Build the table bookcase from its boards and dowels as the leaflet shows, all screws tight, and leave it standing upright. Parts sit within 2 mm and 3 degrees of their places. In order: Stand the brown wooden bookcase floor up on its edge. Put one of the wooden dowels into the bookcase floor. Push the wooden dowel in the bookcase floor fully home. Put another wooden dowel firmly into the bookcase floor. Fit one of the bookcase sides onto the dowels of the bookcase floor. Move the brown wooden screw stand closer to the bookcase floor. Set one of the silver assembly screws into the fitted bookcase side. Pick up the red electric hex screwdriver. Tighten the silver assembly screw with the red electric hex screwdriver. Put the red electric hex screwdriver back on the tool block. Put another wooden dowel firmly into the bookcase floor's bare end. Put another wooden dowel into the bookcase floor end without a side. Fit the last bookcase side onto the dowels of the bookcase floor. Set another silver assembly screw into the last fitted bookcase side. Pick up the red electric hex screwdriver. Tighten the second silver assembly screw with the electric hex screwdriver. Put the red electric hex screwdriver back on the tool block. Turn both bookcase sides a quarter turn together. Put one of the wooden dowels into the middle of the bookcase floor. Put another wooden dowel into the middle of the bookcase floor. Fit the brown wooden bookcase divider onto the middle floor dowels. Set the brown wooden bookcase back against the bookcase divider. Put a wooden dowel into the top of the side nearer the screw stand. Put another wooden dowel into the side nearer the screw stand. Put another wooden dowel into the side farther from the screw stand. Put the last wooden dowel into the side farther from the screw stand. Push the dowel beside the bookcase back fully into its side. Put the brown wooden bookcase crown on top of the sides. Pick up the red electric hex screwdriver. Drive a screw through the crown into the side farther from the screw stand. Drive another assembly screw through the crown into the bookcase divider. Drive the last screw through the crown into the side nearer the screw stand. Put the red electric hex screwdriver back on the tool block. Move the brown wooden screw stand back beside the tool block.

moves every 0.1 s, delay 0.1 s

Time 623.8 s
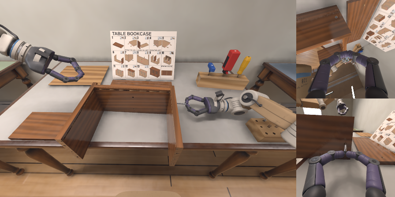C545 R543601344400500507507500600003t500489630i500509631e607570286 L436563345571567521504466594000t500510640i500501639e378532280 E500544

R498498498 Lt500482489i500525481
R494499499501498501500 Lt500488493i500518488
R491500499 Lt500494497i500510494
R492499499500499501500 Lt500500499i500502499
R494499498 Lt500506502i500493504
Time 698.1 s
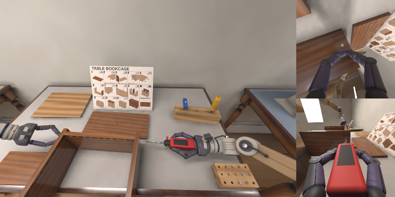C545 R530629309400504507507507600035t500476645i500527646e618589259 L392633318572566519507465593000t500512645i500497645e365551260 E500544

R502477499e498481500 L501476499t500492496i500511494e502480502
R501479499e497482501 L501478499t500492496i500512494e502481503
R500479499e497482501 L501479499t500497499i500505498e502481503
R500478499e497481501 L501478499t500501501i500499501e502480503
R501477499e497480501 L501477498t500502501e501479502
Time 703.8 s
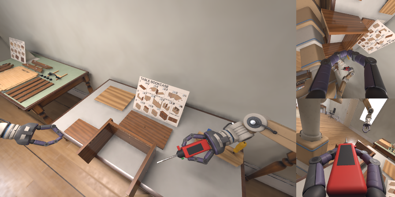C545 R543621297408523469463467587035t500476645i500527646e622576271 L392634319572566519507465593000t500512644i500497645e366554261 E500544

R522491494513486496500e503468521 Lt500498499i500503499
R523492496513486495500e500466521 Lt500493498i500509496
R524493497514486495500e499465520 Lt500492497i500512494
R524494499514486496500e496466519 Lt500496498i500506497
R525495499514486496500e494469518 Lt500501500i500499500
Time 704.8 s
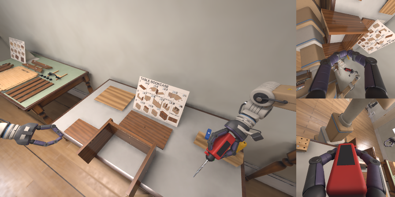C545 R570618297435556449424444535035t500476645i500527646e620544286 L392634319572566519507465593000t500511644i500498644e365554261 E500544

R526500507513486495500 Lt500496499i500506498
R526501508513486495500 Lt500501501i500499501
R526502509514486495500
R526503509514486495500
R525504510513486495500 Lt500498498i500503498
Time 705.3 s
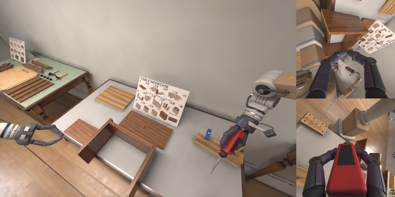C545 R585620302453573451416446501035t500476645i500527646e616536288 L392634319572566519507465593000t500512645i500497645e365554261 E500544

R525505512513486495500 Lt500493497i500509495
R525505513514486495500 Lt500492496i500512494
R524506513514486495500 Lt500496498i500506497
R522507514514486495500e500501500 Lt500501501i500499501
R521508515514487495500
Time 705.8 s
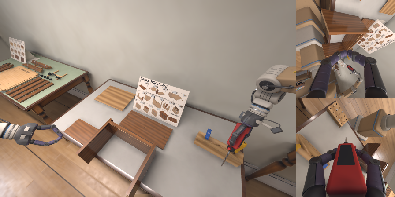C545 R598625310471588461416458466035t500476645i500527646e615533289 L392634319572566519507465593000t500511644i500498644e365554261 E500544

R520509516514487496500 Lt500501500
R519511517514487496500e503506498 Lt500498499i500503499
R518512517514487495500e505510497 Lt500493497i500509495
R516512517514487495500e505511496 Lt500491497i500512494
R515513518514486495500e505512496 Lt500496498i500506497
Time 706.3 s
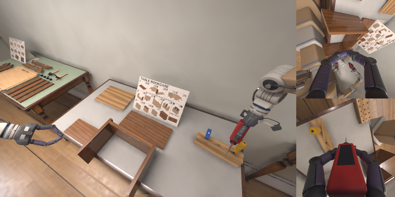C545 R608632320486597479425475438035t500476645i500527646e618537286 L392635319572566519507465594000t500511644i500498644e365554261 E500544

R513515520514486496500e504511498 Lt500501500i500499500
R511516519513487496500e503511499
R508514519513488496500 Lt500501500i500499500
R506515516511490496500 Lt500498499i500503498
R504517510508493498500 Lt500494498i500509496
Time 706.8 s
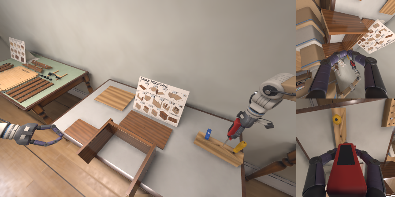C545 R614641331496600499441496419035t500476645i500527646e620542285 L392634319572566519507465593000t500512644i500497645e365554261 E500544

R503519505505496499500 Lt500492497i500512494
R501516501 Lt500496499i500506498
R500511499 Lt500501501i500499501
R500505499501500500500 Lt500501500
hold
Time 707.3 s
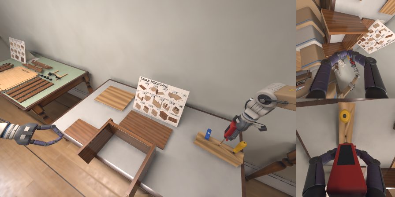C545 R614649333497600503444500417035t500476645i500527646e619547285 L392634319572566519507465593000t500512645i500497645e365554261 E500544

Lt500498499i500503499
Lt500493497i500509495
Lt500491497i500512494
Lt500496498i500506497
Lt500501500i500499500
hold
Li500499500
Lt500498500i500503499
Rt500540478i500445463 Lt500494498i500509496
Lt500492497i500512494
Lt500497499i500505498
R501500498500502501500 Lt500501500i500499500
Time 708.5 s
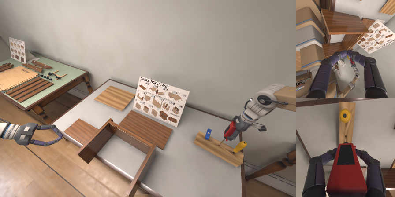C545 R614649333497600503444501417035t500476645i500527646e619547285 L392634319572566519507465593000t500511644i500499644e365554261 E500544

R501501498500503501500
R502503498501505502500 Li500499500
R503503499501505502500 Lt500498499i500503499
R503503498500505501500 Lt500493498i500509496
R501503498500503501500 Lt500492497i500512494
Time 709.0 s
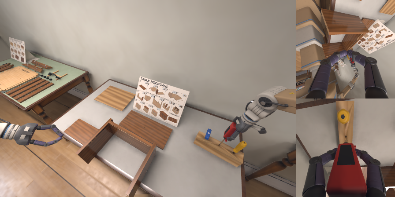C545 R615652333495600504438499422035t500476645i500527646e620549285 L392634319572566519507465593000t500511644i500498644e365554261 E500544

R500503499 Lt500496498i500506497
R500503499501501500500 Lt500501500i500499500
hold
Lt500501500
Lt500498499i500503499
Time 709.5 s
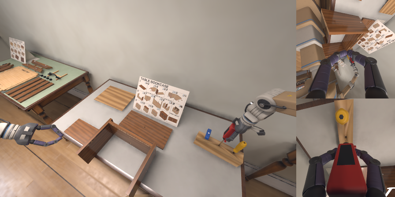C545 R615654333494600504436500423035t500476645i500527646e620550285 L392634319572566519507465593000t500511644i500498644e365554261 E500544

Lt500494498i500509496
Lt500492497i500512495
Lt500496499i500505498
Lt500501501i500499501
R500500498 Lt500501500
R500501498 Li500499500
R500501499 Lt500498499i500503498
R500501499 Lt500493497i500509495
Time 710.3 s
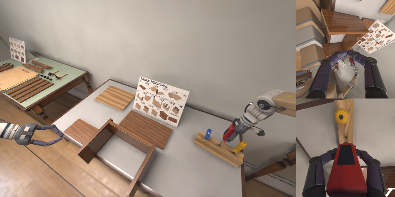C545 R615655333494600504436500423035t500476645i500527646e619551285 L392634319572566519507465593000t500512644i500497645e365554261 E500544

R500502498 Lt500491497i500511494
R501503498499500500500 Lt500496498i500506497
R500498499500500500500 Lt500501501i500499501
R500498498500500500500
R501498498 Lt500501500
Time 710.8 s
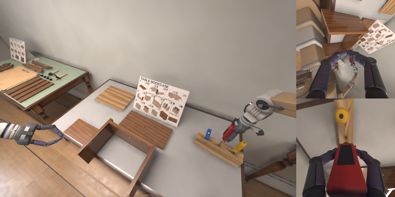C545 R615655333494600504436500423035t500476645i500527646e619551285 L392635319572566519507465594000t500512645i500497645e366554261 E500544

hold
hold
Lt500499500
R500497498 Lt500497499i500504498
R500492498 Lt500492497i500510495
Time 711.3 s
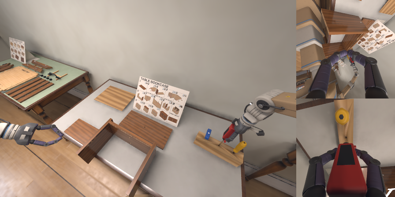C545 R615655333494600504436500423035t500476645i500527646e619551285 L392634319572566519507465593000t500512645i500497645e365554261 E500544

R500486499499499500500 Lt500491497i500512494
R500485499 Lt500495498i500508496
R500489498 Lt500501500i500499500
R500493498 Lt500501500
hold
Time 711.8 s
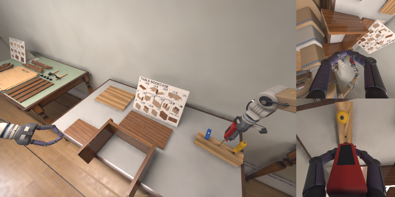C545 R615650333494600503437499422035t500476645i500527646e620548285 L392634319572566519507465593000t500512645i500497645e365554261 E500544

Lt500498500i500503499
Lt500494498i500509496
Lt500491497i500512494
Lt500495498i500508496
Lt500501500i500499500
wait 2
Lt500498499i500503499
Lt500494498i500509496
R500502499501501500500 Lt500491496i500512494
R500506499 Lt500495498i500508497
R500506499 Lt500501500i500499500
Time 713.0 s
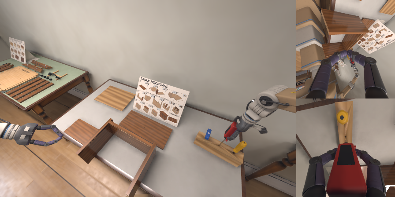C545 R615651333494600504436499423035t500476645i500527646e620549285 L392634319572566519507465593000t500510644i500498644e365554261 E500544

R500504499
hold
Lt500498499i500503499
Lt500494498i500509496
Lt500492497i500512494
Lt500495498i500506497
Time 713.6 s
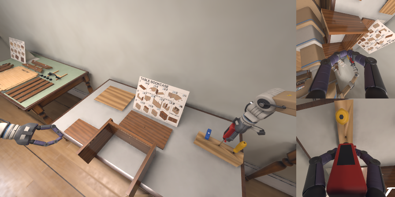C545 R615654333494600504436499423035t500476645i500527646e619550285 L392634319572566519507465593000t500511644i500498644e365554261 E500544

R500499499 Lt500501500i500499500
R500501499
R500502499
R500502498 Lt500498499i500503499
R501502498 Lt500494498i500509496
R501502498 Lt500492497i500512494
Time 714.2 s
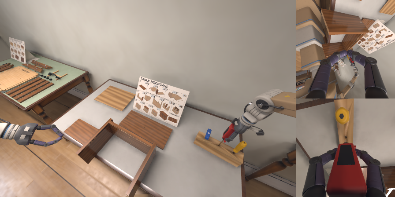C545 R615655333494600504436499423035t500476645i500527646e619551285 L392634319572566519507465593000t500512644i500497644e365554261 E500544

R501503498 Lt500495498i500507497
R501498498 Lt500501501i500499501
hold
Lt500501500
hold
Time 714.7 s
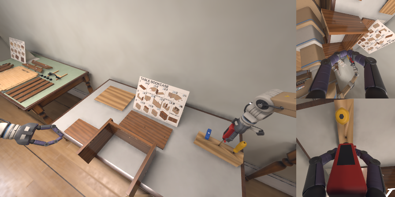C545 R616655333494600504436499423035t500476645i500527646e619551285 L392634319572566519507465594000t500512645i500497645e365554261 E500544

Lt500499499
Lt500499500
R500495499 Lt500495498i500506497
R499489498501500499500 Lt500491497i500511494
R499485498 Li500512494
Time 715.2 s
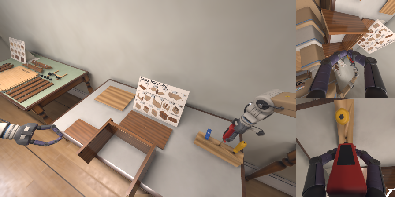C545 R616654333495600504436500423035t500476645i500527646e620550285 L392634319572566519507465593000t500511644i500498645e365554261 E500544

R500485498 Lt500497499i500505498
R500489498 Lt500501500i500500501
Lt500501500
hold
Lt500499500i500502499
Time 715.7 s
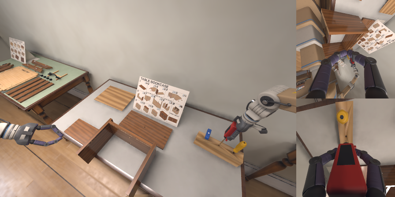C545 R615650333495600505436501423035t500476645i500527646e621548284 L392634319572566519507465593000t500512645i500497646e365554261 E500544

Lt500494498i500508496
Lt500491496i500512493
Lt500493497i500510494
Lt500501500i500499500
Li500499500
hold
Lt500499500i500502499
Lt500495498i500508496
R501501499500500501500 Lt500491497i500512494
R501504499 Lt500493497i500510495
R500505498 Lt500501500i500499500
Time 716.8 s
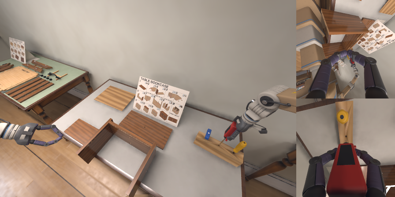C545 R615651333495600504436500423035t500476645i500527646e620549284 L392634319572566519507465593000t500510644i500498644e365554261 E500544

R500504499500500500500
R500503498
R500501498 Lt500499500i500502500
Lt500495498i500508497
Lt500491497i500512494
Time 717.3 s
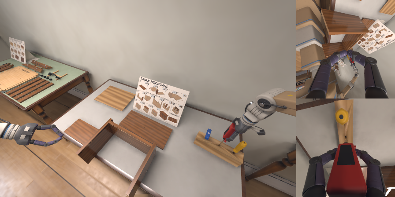C545 R615654333494600504436500423035t500476645i500527646e620550285 L392634319572566519507465593000t500511645i500498645e365554261 E500544

Lt500493497i500510495
Lt500501500i500499500
R501498499
R501500499
R500501499 Lt500499499i500502499
R500502498 Lt500494498i500508496
R500502498 Lt500491497i500512494
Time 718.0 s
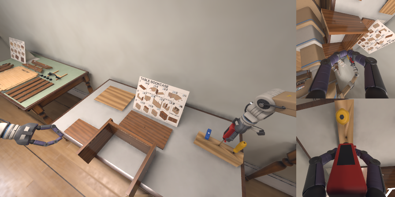C545 R615655333495600504436500423035t500476645i500527646e619551285 L392634319572566519507465593000t500512644i500497645e365554261 E500544

R500502498 Lt500493498i500509496
R500501499 Lt500501500i500499500
R500501499
R500501499
Lt500499500i500502500
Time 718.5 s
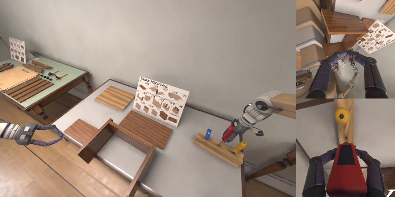C545 R615657333495600504436500423035t500476645i500527646e618553285 L392634319572566519507465593000t500512644i500497645e365554261 E500544

Lt500495498i500508497
Lt500492497i500512494
Lt500493497i500509495
R500499498 Lt500501500i500499500
R500503498
R500508498
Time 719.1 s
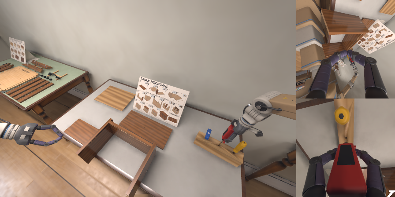C545 R615658333495600504436500423035t500476645i500527646e618553286 L392634319572566519507465593000t500512644i500497645e365554261 E500544

R500512498 Lt500499500i500501500
R500515498 Lt500494498i500508496
R501516498 Lt500491497i500512494
R501519498 Lt500493497i500509495
R501511499500500500500 Lt500501500i500499500
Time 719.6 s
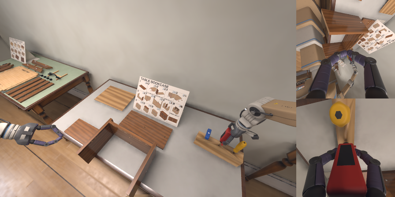C545 R616666333494600504436499423035t500476645i500527645e614560287 L392635319572566519507465594000t500510644i500498644e366554261 E500544

R500507498
R500504497
R500502498 Lt500499500i500502500
Lt500495498i500508497
Lt500492497i500512494
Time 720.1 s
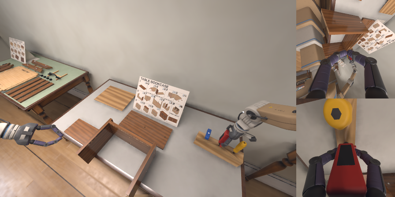C545 R616670333495600504436500423035t500476645i500527645e612563287 L392634319572566519507465593000t500511644i500498645e365554261 E500544

Lt500493497i500509495
Lt500501500i500499500
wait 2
R500497498 Lt500499500i500501500
Lt500494498i500507497
Lt500491497i500512494
Lt500494497i500510495
Lt500501500i500499500
R500498498t500535482i500450471
Rt500516494i500476492 Lt500501500
Rt500499500i500500501 Lt500499500i500502500
Rt500498500i500502500 Lt500495498i500508496
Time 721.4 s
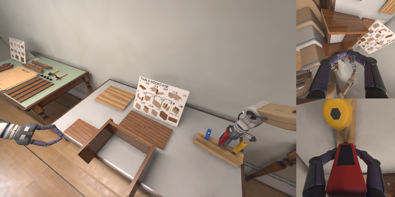C545 R616670333495600504436500423036t500474645i500527646e612563287 L392634319572566519507465593000t500512644i500497645e365554261 E500544

Rt500496500i500504500 Lt500492497i500512494
Rt500487500i500513500 Lt500494497i500509495
Rt500485500i500514500 Lt500501501i500499501
Rt500491500i500508500
Lt500501500
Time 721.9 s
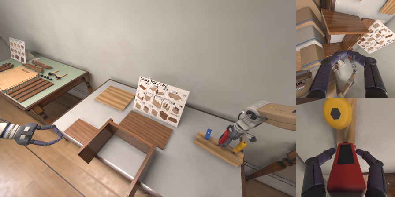C545 R616670333495600504436500423064t500460646i500540646e612562287 L392634319572566519507465593000t500512645i500498645e366554261 E500544

Lt500499499i500501499
Lt500494498i500508496
Lt500491497i500512494
Lt500493497i500509495
Lt500501500i500499500
hold
Lt500501500
R500495498 Lt500504501i500495501
R500490498 Lt500513501i500482502
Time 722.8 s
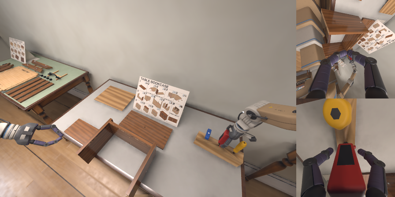C545 R615669332494600504436500423065t500459646i500540646e613562287 L392634319572566519507465593000t500513645i500496645e366554261 E500544

R500483499 Lt500520501i500473502
R501478499 Lt500517501i500475501
R500472498
R500467498499500500500
R501463498 Li500498500
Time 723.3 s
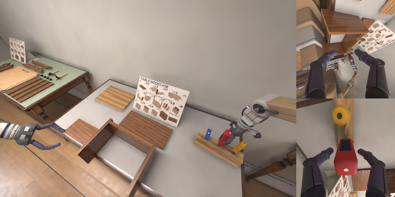C545 R615657333495600504436500423065t500459646i500540646e619553285 L392634319572566519507465593048t500533646i500468647e365554261 E500544

R501460498 L501498499
R500466498 Lt500499500
R500474499
R500485499 L501498498
hold
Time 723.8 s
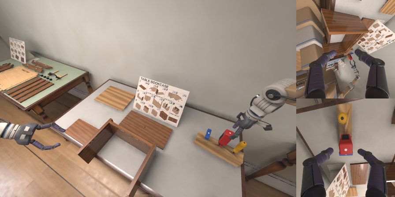C545 R615642333495600504436500423065t500459646i500540646e623544282 L392634319572566519507465593048t500532646i500467647e365554261 E500544

hold
hold
hold
R500494498
R500488498
R500481499e500488501
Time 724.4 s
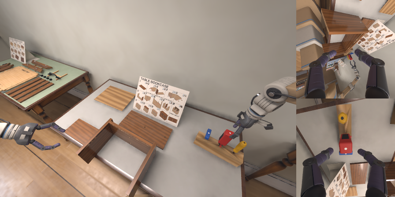C545 R615640333495600503436499423065t500459646i500540646e623542282 L392634319572566519507465593048t500532646i500467647e365554261 E500544

R501476498e500486499
R501475499e502487499
R501478499e500489500
R500488498
hold
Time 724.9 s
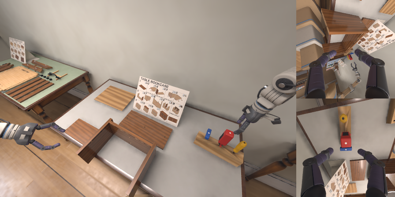C545 R616629333495600504436500423065t500459646i500540646e625536280 L392634319572566519507465593048t500532646i500467647e365554261 E500544

R500499499
hold
hold
B498503498
B494507495
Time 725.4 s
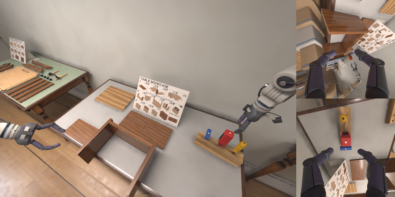C545 R615629333495600503436499423065t500459646i500540646e624536280 L392634319572566519507465594048t500532646i500467647e365554261 E500544

B490512491
B487517488
B483522485
R498498498 B479526481
B475531478
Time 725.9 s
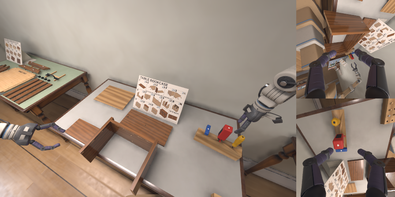C545 R615629332495600503436499423065t500459646i500540646e623536278 L392634319572566519507465594048t500532646i500467647e363554260 E500544

B472535475
B470538473
B468542471
B466544469
L499499499 B465545468
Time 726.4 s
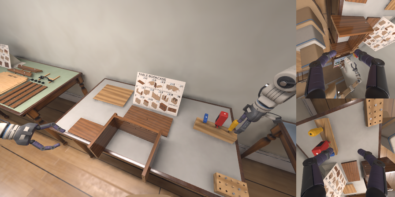C545 R615629333495600503436499423065t500459646i500540646e623536277 L392634319572566519507465593048t500532646i500467647e363554261 E500544

B463548466
B462550465
B462550465
B462549466
B463548466
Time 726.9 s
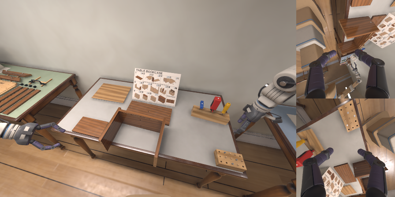C545 R615629333495600504436499423065t500459646i500540646e623536277 L392634319572566519507465593048t500532646i500467647e363554261 E500544

B464546467
B465545468
B468541471
B470539473
B472536475
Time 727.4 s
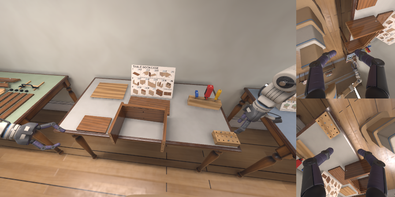C545 R615629333495600504436499423065t500459646i500540646e623536278 L392634319572566519507465593048t500532646i500467647e364554261 E500544

B476531478
B478528480
B482522484
B486518487
B489514490
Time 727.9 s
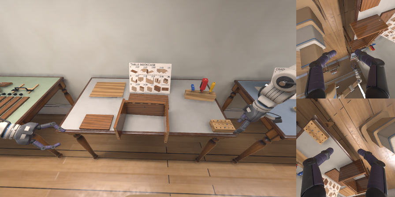C545 R616629333495600504436499423065t500459646i500540646e624536280 L392634320572566519507465593048t500532646i500467647e365554262 E500544

B494508494
hold
hold
hold
hold
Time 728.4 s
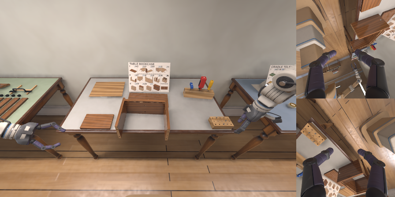C545 R616629333495600503436499423065t500459646i500540646e624536281 L392634319572566519507465594048t500532646i500467647e366554261 E500544

hold
hold
hold
hold
hold
